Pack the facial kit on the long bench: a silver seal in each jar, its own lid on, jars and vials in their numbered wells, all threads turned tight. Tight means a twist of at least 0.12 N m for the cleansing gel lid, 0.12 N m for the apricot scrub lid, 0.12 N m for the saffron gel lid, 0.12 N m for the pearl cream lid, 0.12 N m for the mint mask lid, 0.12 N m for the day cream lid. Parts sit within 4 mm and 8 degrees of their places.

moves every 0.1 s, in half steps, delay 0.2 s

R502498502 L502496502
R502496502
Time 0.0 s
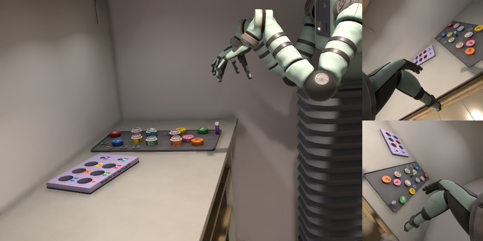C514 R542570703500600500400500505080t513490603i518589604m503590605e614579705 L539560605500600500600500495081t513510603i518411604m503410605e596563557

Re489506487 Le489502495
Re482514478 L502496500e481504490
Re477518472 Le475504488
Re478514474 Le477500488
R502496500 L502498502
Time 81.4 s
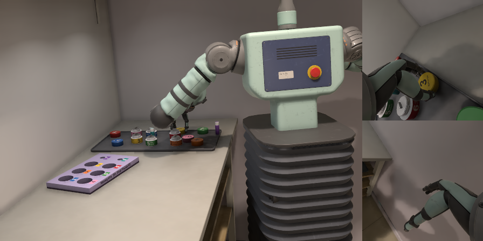C514 R618596715500600499494501600080t513490603i518589604m503590605e692572692 L488631712500600501588501452041t513488604i520434605m505435605e474596634

L475440486500488500500
L447442475500482500500
L426452463500480500500
L412466456498476500500
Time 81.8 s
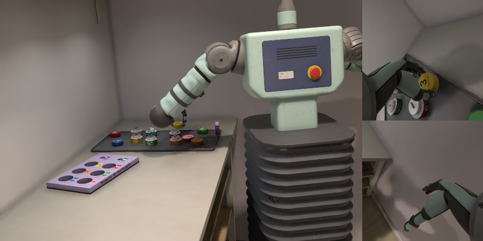C514 R618596716500600499494501600080t513490603i518589604m503590605e692572693 L485622710500600501590500456041t513488605i520434605m504436605e473595634

L403480453498472500500
L401488451500472502500
L403494451500474502500
L407498454500476502500
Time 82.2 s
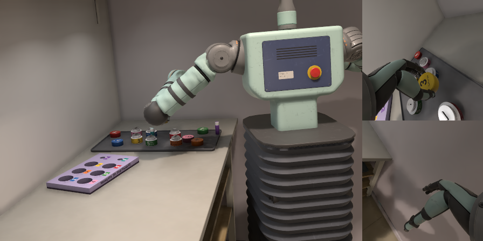C514 R618596715500600499494501600080t513490603i518589604m503590605e692572692 L466615702501600500596499473041t513488605i520434605m504436605e469590625

L420498461500480502500
L441500469498486502500
L462502479498492502500
L483504490500496502500
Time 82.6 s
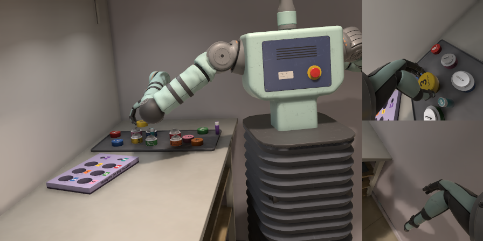C514 R618596715500600499494501600080t513490603i518589604m503590605e692572692 L446615692501600501600499491041t513488605i520434605m504436605e466585616

hold
hold
hold
L502498498
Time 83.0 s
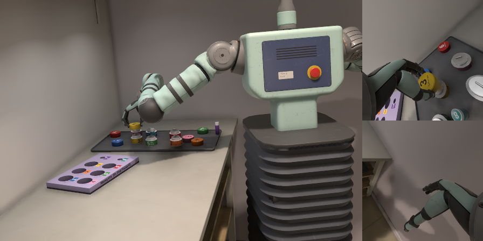C514 R618596715500600499494501600080t513490603i518589604m503590605e692572693 L440616690500600500600500495041t513488605i520434605m504436605e466584614

hold
L502502498
L502508498
L502518498
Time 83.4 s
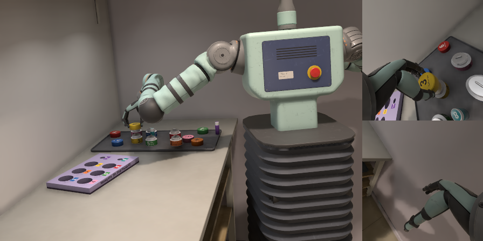C514 R618596715500600499494501600080t513490603i518589604m503590605e692572693 L440616689500600500600500495041t513488605i520434605m504436605e466584614

L502528498
L502528498
L502522498
L502514498
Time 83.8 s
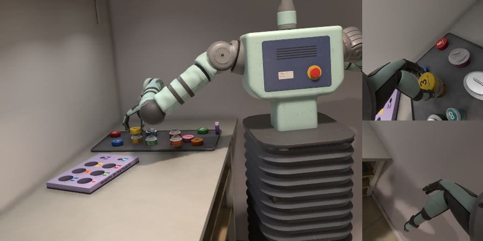C514 R618596715500600499494501600080t513490603i518589604m503590605e692572693 L441622689500600500600500495041t513488605i520434605m504436605e467586613

L502506498
hold
hold
hold
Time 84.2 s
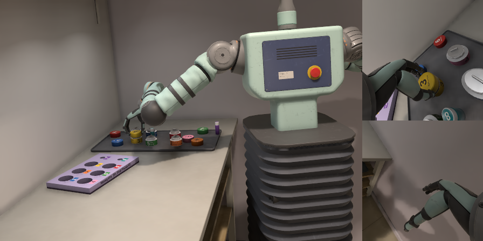C514 R618596715500600500494500600080t513490603i518589604m503590605e692572693 L441625689499600500600501495040t513488605i521434605m504436605e468587613

L502504498t503460485
L502508498
L500510498500510498500
L500510498500524498500
L500510498500552498500
L500512498498580498500
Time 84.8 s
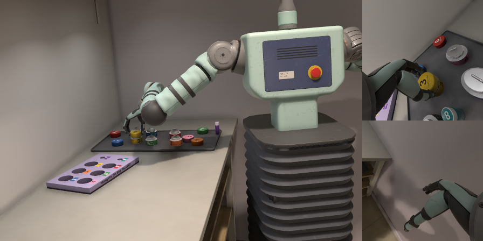C514 R618596715500600500494500600080t513490603i518589604m503590605e692572692 L441625689499600501600501492040t512488604i521435605m504436605e468586612

L500512498498596498500
L502512498500602498500
L502512496500604498500
L502512496498604498500
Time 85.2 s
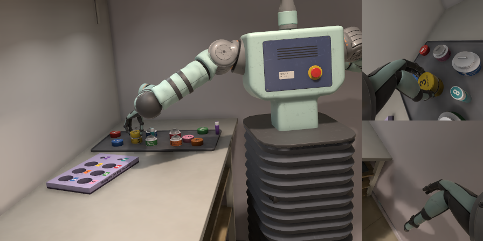C514 R618596715500600500494500600080t513490603i518589604m503590605e692572692 L440625690500600500581500442040t511488604i521435605m504436605e465575602

L500512496498598498500
L496512496500592500500
L496512496500594500500
L498512496498600498500
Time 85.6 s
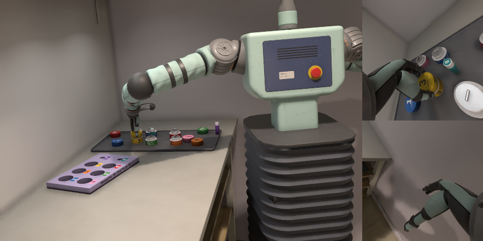C514 R618596715500600500494500600080t513490603i518589604m503590605e692572692 L441625690500600500517500402040t511488604i521435605m504436605e460559600

L498512498498604498500
L498512498500604498500
L500512498500604500500
L500510498498606500500
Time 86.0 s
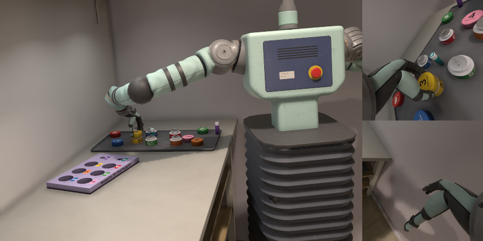C514 R619596715500600500494500600080t513490603i518589604m503590605e692572692 L441625690500600500446500416040t512488604i521435605m504436605e459566609

L498510498498604500500
L498510498498604502500
L498510496498606502500
L498510496498604502500
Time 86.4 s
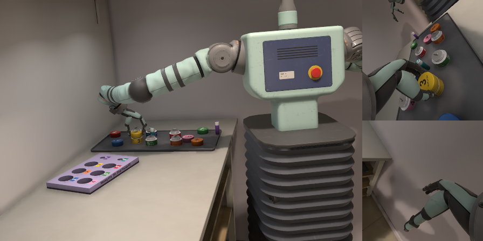C514 R618596715500600500494500600080t513490603i518589604m503590605e692572692 L441625690501600501402501478040t512488604i521435605m504436605e458568630

L498510498498604502500e509494557
L498510498498606502500e504480542
L498510498500604502500e496474526
L498510498500602500500e495478512
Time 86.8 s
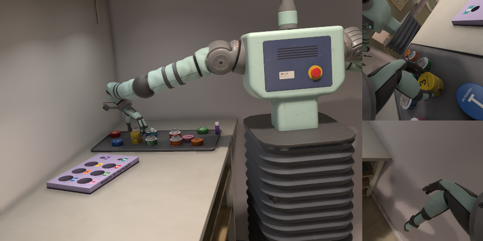C514 R619596715500600500494500600080t513490603i518589604m503590605e692572692 L441625690500600501416500554040t512488604i521435605m504436605e459567645

L498510498500584500500e496486502
L498510500500560500500
L498510498500534500500
hold
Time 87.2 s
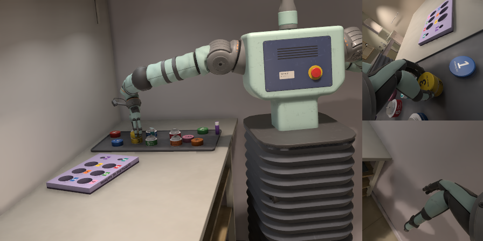C514 R619596715500600500494500600080t513490603i518589604m503590605e692572692 L441625690500600500473500596040t511488604i521435605m504436605e458561648

hold
L500502500
L498492498500494500500
L495472492502466500500
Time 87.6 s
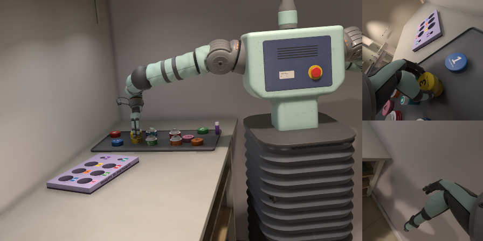C514 R619596715500600499494500600080t513490603i518589604m503590605e692572692 L441626689499600500487500599040t511488604i521435605m504436605e458560647

L492454483502434500500
L487450467500414500500
L484458455500408500500
L484472457502418500500
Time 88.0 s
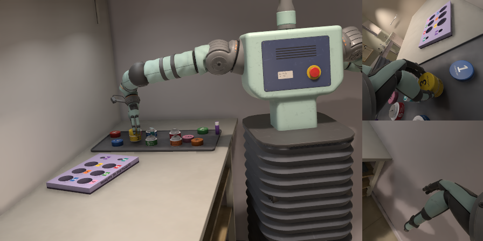C514 R618596716500600499494501600080t513490603i518589604m503590605e692572692 L440621688499600500462500593040t511488604i521435605m504436605e457555646

L487482465502430500500e494508452
L487486467500434498500e499540442
L482488459500422498500t506460486i497521495e500530432
L480490454500410500500e499506424
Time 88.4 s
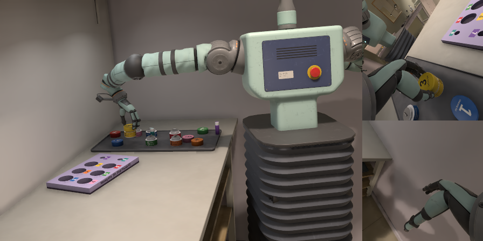C514 R618596715500600500494500600080t513490603i518589604m503590605e692572692 L436615680499600501415499553040t511488604i521435605m504436605e454549636

L482490453500404500500e506512411
L484492453500402500500e517532398
L482494453500400500500e525534395
L480494456502400500500
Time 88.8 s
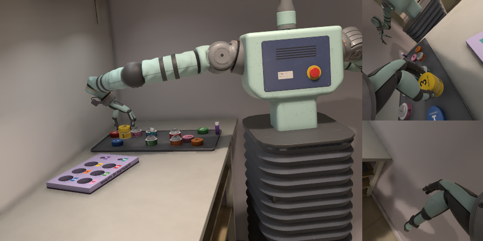C514 R618596716500600499494501600080t513490603i518589604m503590605e692572692 L432613671500600500401500489040t512489604i520435605m504436605e455554619

L480494456502402502500
L482496455500402502500
L482496457500400500500
L482498459502402500500
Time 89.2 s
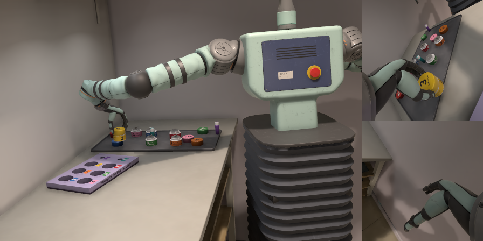C514 R618596715500600499494501600080t513490603i518589604m503590605e692572692 L427613661500600500436500423040t513489604i520435605m504436605e461558595

L482498459502402500500e552520433
L482496457502400500500e555542445
L480496458500400502500e552542457
L480498458500400500500e545540470
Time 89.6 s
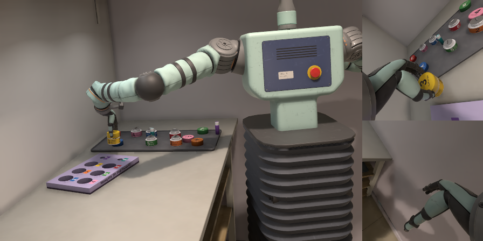C514 R618596715500600499494501600080t513490603i518589604m503590605e692572692 L422613652500600500507500400040t513489604i520435605m504436605e472559577

L480498456500400500500e533534483
L480498456500400500500t503460486e517520492
L480498454500400502500e504514504
L478498452498400500500e493514513
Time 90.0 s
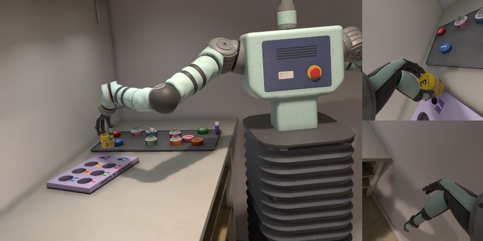C514 R618596715500600500494501600080t513490603i518589604m503590605e692572692 L417613642501600500574500433040t513489604i520435605m504436605e481567570

L477498450498400500500e480510524
L475498450498402500500e473508531
L475496448498406500500e469508537
L477498450496414500500
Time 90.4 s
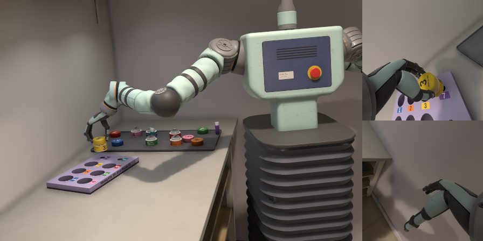C514 R618596715500600499494501600080t513490603i518589604m503590605e692573693 L412613632500600501600500503040t512489604i520435605m504436605e481570572

L482500459496430498500
L487502469498450498500
L494502480498470500500
L499500492498486500500
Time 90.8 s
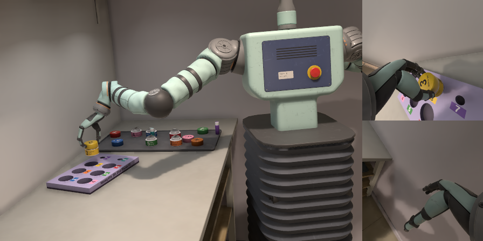C514 R618596715500600499494501600080t513490603i518589604m503590605e692573692 L407613621500600501578500563040t512489604i520435605m504436605e475571579

L502498498
L502498498
hold
hold
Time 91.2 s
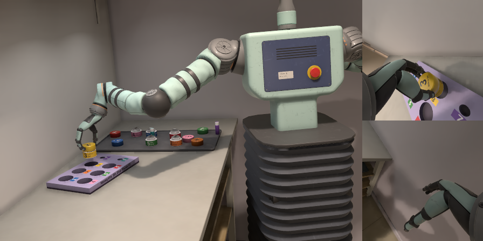C514 R618596715500600499494501600080t513490603i518589604m503590605e692572692 L406614619500600500568500573040t512489604i520435605m504436605e474572581

L502504498
L504512498
L504526498
L502536498
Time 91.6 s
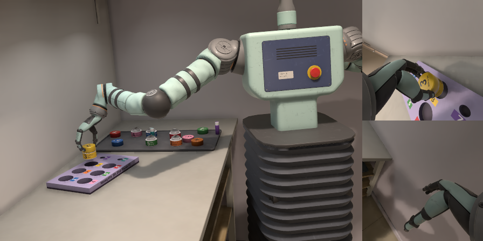C514 R618596715500600499494501600080t513490603i518589604m503590605e692572692 L405615619500600500568500573040t512489604i520435605m504436605e474572581

L502534498t503460486
L502526500
L504516500
L504506498
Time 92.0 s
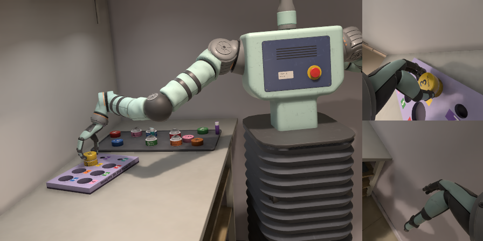C514 R618596715500600499494501600080t513490603i518589604m503590605e692573692 L406623619500600500568500573040t511488604i520435605m504436605e475575582

L502500498
hold
hold
L502508498
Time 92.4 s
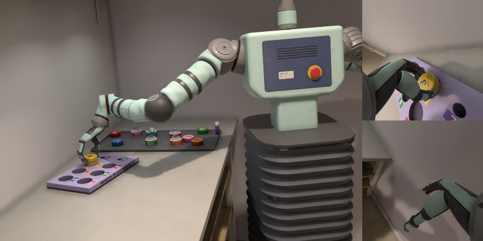C514 R618596715500600499494501600080t513490603i518589604m503590605e692572692 L406625619500600500568500573040t511488604i520435605m504436605e475576583

L502516498
L500518498500510498500
L500518498500524498500t506460486
L500520498502550498500
L500520498502578498500
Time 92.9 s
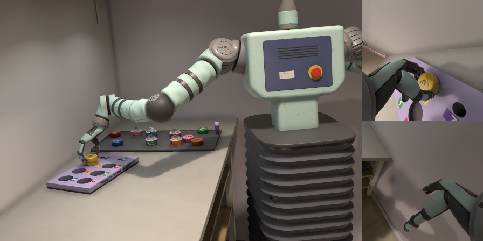C514 R619596715500600499494501600080t513490603i518589604m503590605e692573692 L406625619499600500571501571040t510488604i520435605m504436605e475576582

L500520498500594498500
L500520498500600496500
L500520498500604496500e529484465
L500522498502604498500e522500480
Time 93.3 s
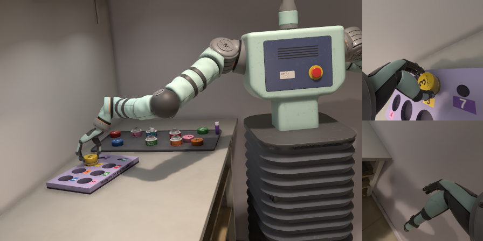C514 R619596715500600499494501600080t513490603i518589604m503590605e692573692 L406625619499600500597501526040t511488604i520435605m504436605e480570572

L502522498502600498500e503488492
L498520496500598498500e497516510
L497520494498598498500e489548531
L500520496500602498500e474548549
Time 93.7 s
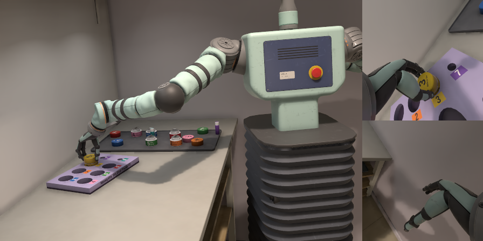C514 R619596715500600500494500600080t513490603i518589604m503590605e692573692 L406625619500600500587500451040t510488604i520435605m504435605e484565567

L500520498500604498500
L500520498500602498500
L502520498500580498500
L502518498498554500500
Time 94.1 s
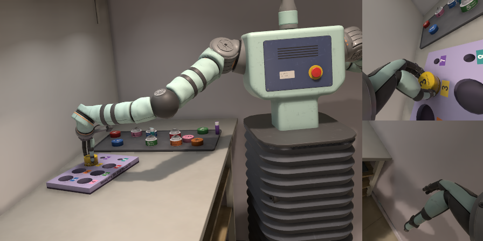C514 R619596715500600499494501600080t513490603i518589604m503590605e692573692 L405626619499600500530500405040t516488604i519434605m503437604e478571576

L502518496498530500500
hold
hold
L502508496498496498500t498467491i500518497m501514496
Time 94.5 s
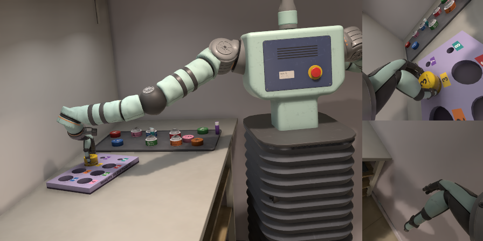C514 R618597716500600499494501600080t513490603i518589604m503590605e692573692 L405626619499600501488501401040t519489604i518434605m503438604e470570586

L502498496498488498500t499487498i500507499m501506498
L502496498500484500500t501500500i499500500m500499500
L504496498500484500500t501501500i499499500
L504496498500490500500t501501500i499498500m500499500
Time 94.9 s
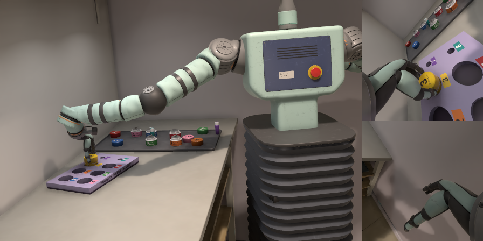C514 R618596715500600499494501600080t513490603i518589604m503590605e692573692 L405625619500600500493500400041t518489604i519434605m503437604e470570585

Lt501501500i500498500m500498500
L502494498t500504499i500495500m500495500
L502492500t497509499i501491500m501488500
L502486500t495506500i501493500m502491500
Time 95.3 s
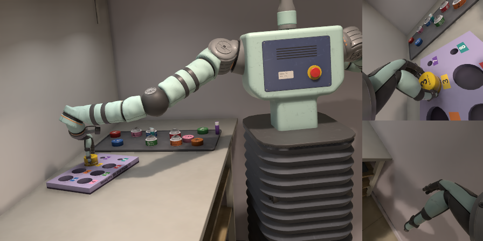C514 R618596715500600500494500600080t513490603i518589604m503590605e692572692 L405625619500600500500500400046t519492604i518431605m503435605e472570582

L502476500t495502501i501498500
L503456508i501501500m502499501
L504444522500498500500t498498500
L508460564500492500500
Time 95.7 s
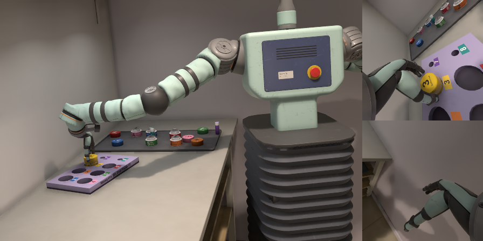C514 R618596715500600499494501600080t513490603i518589604m503590605e692572692 L405622619500600500500500400061t515498604i519424605m504425605e472569581

L510482606500488500500
L509494624500486500500
L509496626502484500500
L511496625502482500500
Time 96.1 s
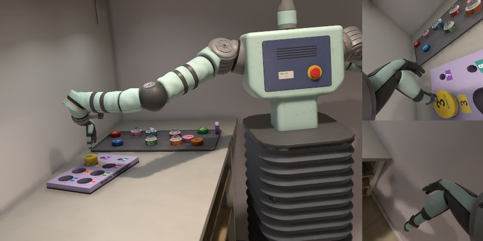C514 R618596715500600500494500600080t513490603i518589604m503590605e692572692 L406615633500600500506500400059t513496604i520425605m506425606e471566581

L511496625502482502500
L511496625502482502500
L509496626502480500500
L509496626502480500500
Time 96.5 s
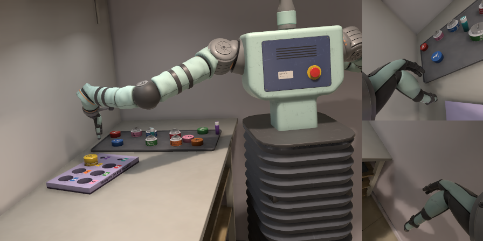C514 R618596715500600499494501600080t513490603i518589604m503590605e692572692 L408615661500600499519499402059t513496604i520425605m506425606e465566591

L509496626502482502500
L511496625502482502500
L509498622500482502500
L508506614500484502500
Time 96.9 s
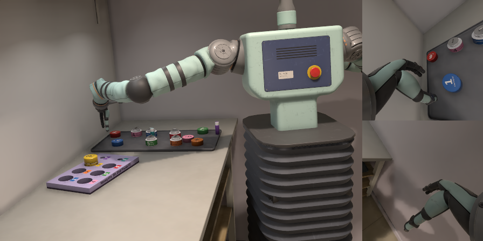C514 R618596716500600500494501600080t513490603i518589604m503590605e692572692 L410615689500600500532500405059t513496604i520425605m506425606e458563608

L507512602502488502500
L507518574502492502500
L506520542502494500500
L502514518
